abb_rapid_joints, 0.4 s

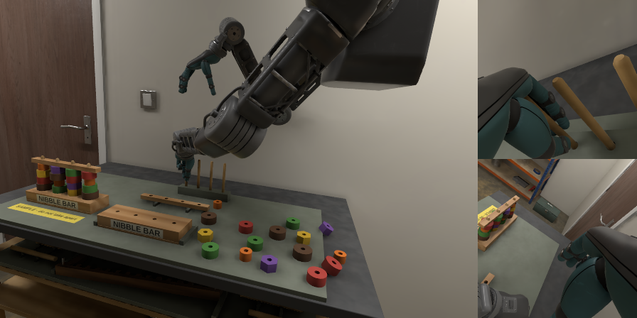R joints 33 24 -28 129 21 -112 39, 483 -147 403, 0 0 -100, 100 0 0, 96, tips 15 -12 123, 21 106 124, 4 106 125, -13 107 122. L joints 35 -1 -61 59 43 -31 -17, 526 -173 82, 12 -19 -97, -49 84 -22, 8, tips 16 -34 124, 24 -56 126, 7 -57 125, -10 -40 66. Torso joints 730. Base. Camera 94 735 400, 24 -94 -23, -96 -26 7
T_ROB_R: MoveAbsJ [32.9,24.3,-28.0,128.5,20.7,-111.5,39.4], vmax, fine, tool0;
T_ROB_R: g_MoveTo 96.0;
T_ROB_R: Set_thumb [14.9,-12.0,123.1];
T_ROB_R: Set_index [21.1,105.6,124.2];
T_ROB_R: Set_middle [3.9,106.3,125.3];
T_ROB_R: Set_ring [-12.6,106.7,121.6];
T_ROB_L: MoveAbsJ [34.9,-1.2,-61.4,59.0,43.4,-31.0,-17.5], vmax, fine, tool0;
T_ROB_L: g_MoveTo 7.9;
T_ROB_L: Set_thumb [15.5,-33.5,124.0];
T_ROB_L: Set_index [23.8,-56.3,125.6];
T_ROB_L: Set_middle [6.5,-56.6,125.2];
T_ROB_L: Set_ring [-10.2,-40.2,66.1];
Set_torso [730.0];
Set_base [0.0,0.0,0.0];

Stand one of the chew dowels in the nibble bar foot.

T_ROB_L: MoveAbsJ [35.0,-0.3,-60.8,62.3,41.7,-33.4,-15.4], vmax, fine, tool0;
T_ROB_L: g_MoveTo 0.6;
T_ROB_L: Set_thumb [15.4,-37.8,123.2];
T_ROB_L: Set_index [23.1,-51.8,125.0];
T_ROB_L: Set_middle [6.6,-53.2,124.6];
T_ROB_L: Set_ring [-10.3,-40.2,65.9];
Set_base [0.2,0.0,0.0];
